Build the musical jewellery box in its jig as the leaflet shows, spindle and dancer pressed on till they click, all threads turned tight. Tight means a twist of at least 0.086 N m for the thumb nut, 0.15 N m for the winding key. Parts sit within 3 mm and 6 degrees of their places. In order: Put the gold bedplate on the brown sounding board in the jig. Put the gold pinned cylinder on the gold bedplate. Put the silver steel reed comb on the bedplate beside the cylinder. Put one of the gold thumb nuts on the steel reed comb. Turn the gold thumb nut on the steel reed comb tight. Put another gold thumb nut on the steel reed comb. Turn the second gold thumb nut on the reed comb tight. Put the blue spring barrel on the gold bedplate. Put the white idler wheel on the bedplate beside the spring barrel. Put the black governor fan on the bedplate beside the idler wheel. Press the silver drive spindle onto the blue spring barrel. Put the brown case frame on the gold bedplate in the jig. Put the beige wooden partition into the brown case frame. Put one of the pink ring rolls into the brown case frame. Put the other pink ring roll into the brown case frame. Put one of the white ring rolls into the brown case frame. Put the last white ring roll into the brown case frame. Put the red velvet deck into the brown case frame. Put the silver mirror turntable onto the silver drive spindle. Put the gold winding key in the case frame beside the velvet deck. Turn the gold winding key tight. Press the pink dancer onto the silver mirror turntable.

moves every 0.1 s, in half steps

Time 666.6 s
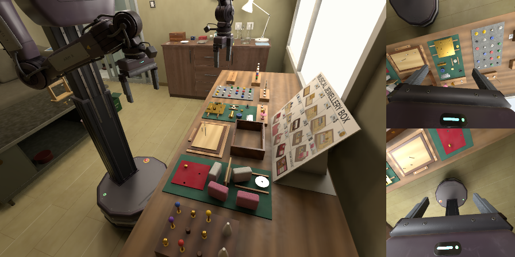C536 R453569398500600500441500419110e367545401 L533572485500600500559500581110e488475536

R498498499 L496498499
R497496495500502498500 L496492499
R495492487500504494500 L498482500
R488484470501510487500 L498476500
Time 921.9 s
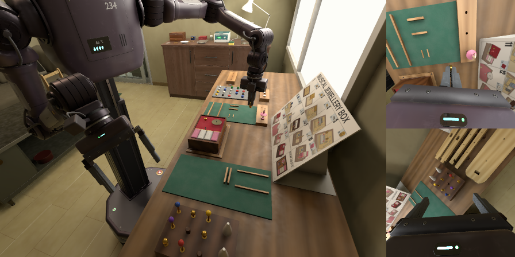C536 R462582319547583468415531457110e369581378 L561611445500600500589500455003e520514499

L408498453500438500500
L408500453500436500500
L405498452498436501500e507500489
L405498452498436501500
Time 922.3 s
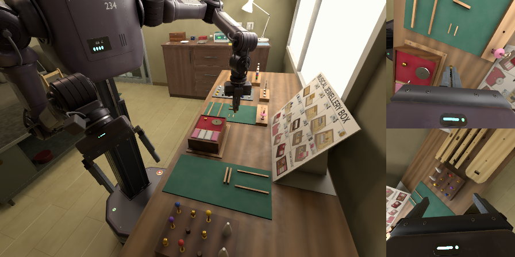C536 R462582319547583468415531457110e369581378 L541611435500600500600500501003e519514499

L408498453500436500500
L408500453501436502500
L410498453500438500500
L413498456500440500500
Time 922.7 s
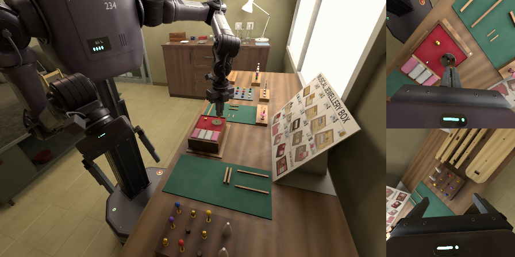C536 R462582319547583468415531457110e369581378 L523611425500600500591500542003e523517493

L424498463498448501500
L440500472500458500500
L460506482500472500500
L477514489501486502500
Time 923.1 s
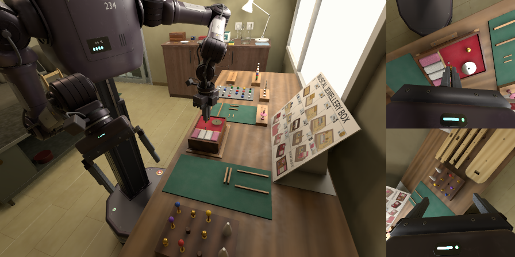C536 R462582319547582468415532457110e369581378 L508612418500600500569500572003e526522485

L490516495
L496514499500498500500
L498508501
L498504501
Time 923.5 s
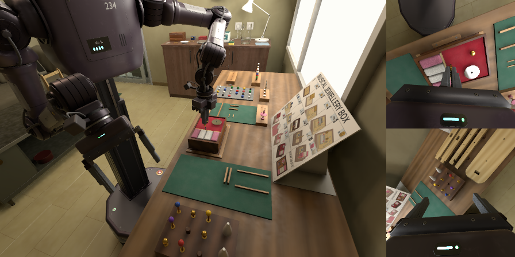C536 R462582319547583468415531457110e369581378 L507615417500600501567500574003e526523484

L498502501
hold
hold
L498500501
hold
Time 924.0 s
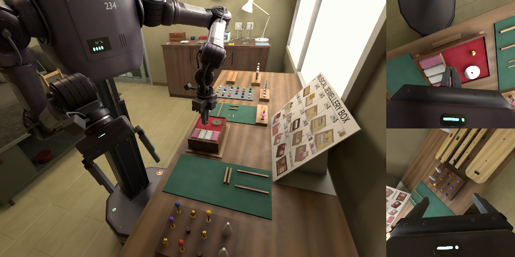C536 R462582319547583468415532457110e369581378 L507616417500600500567500574003e526524484

hold
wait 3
L499500498
L499502498
L499504498e503496497
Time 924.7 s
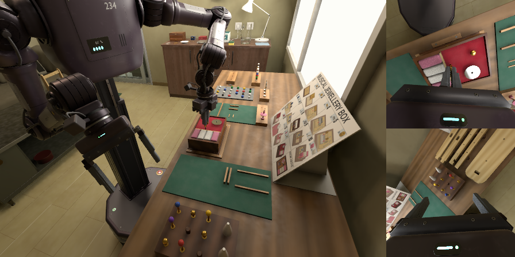C536 R462582319547582468415532457110e369581378 L507616417500600500567500574003e526524483

L499506498e503498497
L499508498e502500495
L498510501499500498500
L498508501
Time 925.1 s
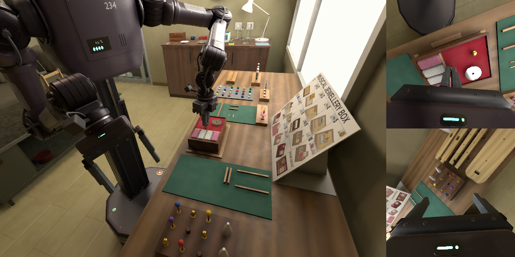C536 R462582319547582468415532457110e369581378 L507618417500600500567500574003e526523483

L498510501
hold
hold
L497500499500544500506
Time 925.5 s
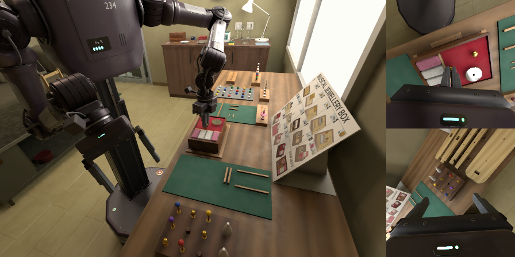C536 R462582319547582468415531457110e369581378 L507619417500600500567500574003e526524483

L497500499500588500500
L497500499500602500500
L497500499500604500500
L497500499500606500500e504492494
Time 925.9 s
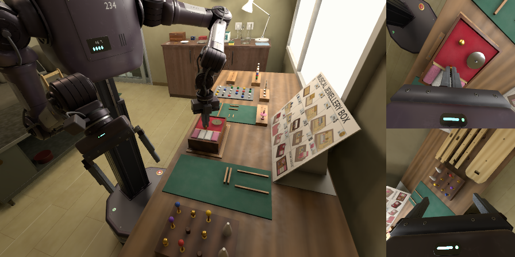C536 R462582319547582468415532457110e369581378 L507619417500600500599500511003e526523483

L497500499500604500500
L497500499500604500500
L497500499500604500500
L497500499499602498500e504492492
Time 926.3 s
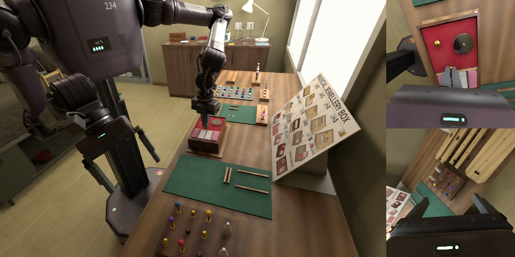C536 R462582319547583468415531457110e369581378 L507619417500600500577500437003e527522482

L498500501499604498500
L498500501500604500500
L498500501500604500500
L498500501499604498500e503490490
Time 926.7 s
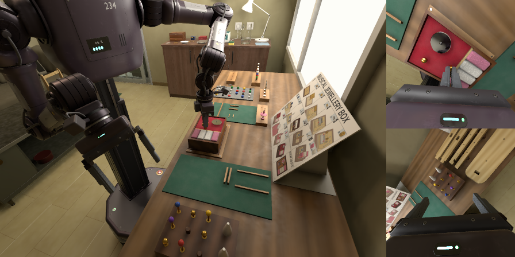C536 R462582319547582468415532457110e369581378 L507619417500600500509500400003e527520481

L500500500499604498500
L500500500500604500500
L500500500500602500500
L499500498500602500500
